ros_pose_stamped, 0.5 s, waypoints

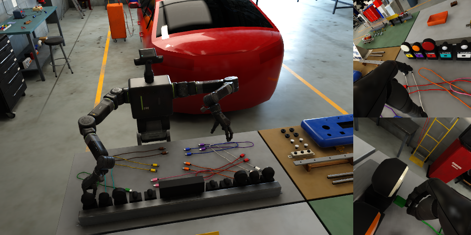R 609 -390 51, 12 0 -99, -1 -100 0, 0, tips 11 38 125, 23 54 125, 7 51 127, -10 40 66, -21 39 60. L 439 369 216, 9 -11 -99, -77 -64 0, 96, tips 15 12 123, 24 -105 124, 6 -106 125, -10 -40 66, -21 -39 60. Base. Camera 1666 -63 1191, -83 12 -55, 16 99 -3
right_pose: {position: {x: 0.6090, y: -0.3902, z: 0.0512}, orientation: {x: 0.998, y: -0.006, z: 0.061, w: 0.002}}
right_gripper: {position: 0.0000}
right_thumb: {thumb_x: 0.0110, thumb_y: 0.0379, thumb_z: 0.1254}
right_index: {index_x: 0.0234, index_y: 0.0539, index_z: 0.1252}
right_middle: {middle_x: 0.0066, middle_y: 0.0509, middle_z: 0.1269}
right_ring: {ring_x: -0.0097, ring_y: 0.0401, ring_z: 0.0659}
right_little: {little_x: -0.0210, little_y: 0.0390, little_z: 0.0597}
left_pose: {position: {x: 0.4391, y: 0.3695, z: 0.2161}, orientation: {x: 0.904, y: -0.422, z: 0.061, w: 0.030}}
left_gripper: {position: 0.0960}
left_thumb: {thumb_x: 0.0151, thumb_y: 0.0123, thumb_z: 0.1230}
left_index: {index_x: 0.0239, index_y: -0.1054, index_z: 0.1243}
left_middle: {middle_x: 0.0061, middle_y: -0.1062, middle_z: 0.1253}
left_ring: {ring_x: -0.0098, ring_y: -0.0403, ring_z: 0.0660}
left_little: {little_x: -0.0213, little_y: -0.0391, little_z: 0.0595}
base: {forward: 0.0000, left: 0.0000, turn_left: 0.000}

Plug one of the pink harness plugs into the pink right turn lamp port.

right_pose: {position: {x: 0.6197, y: -0.3882, z: 0.0549}, orientation: {x: 0.998, y: -0.004, z: 0.067, w: 0.001}}
right_thumb: {thumb_x: 0.0159, thumb_y: 0.0492, thumb_z: 0.1213}
right_index: {index_x: 0.0224, index_y: 0.0465, index_z: 0.1237}
right_middle: {middle_x: 0.0055, middle_y: 0.0452, middle_z: 0.1234}
right_ring: {ring_x: -0.0097, ring_y: 0.0411, ring_z: 0.0623}
right_little: {little_x: -0.0211, little_y: 0.0401, little_z: 0.0563}
left_pose: {position: {x: 0.4383, y: 0.3687, z: 0.2166}, orientation: {x: 0.904, y: -0.422, z: 0.060, w: 0.030}}
left_thumb: {thumb_x: 0.0150, thumb_y: 0.0120, thumb_z: 0.1231}
left_index: {index_x: 0.0236, index_y: -0.1055, index_z: 0.1243}
left_ring: {ring_x: -0.0100, ring_y: -0.0403, ring_z: 0.0663}
left_little: {little_x: -0.0210, little_y: -0.0392, little_z: 0.0594}
base: {forward: -0.0001, left: 0.0000, turn_left: -0.001}
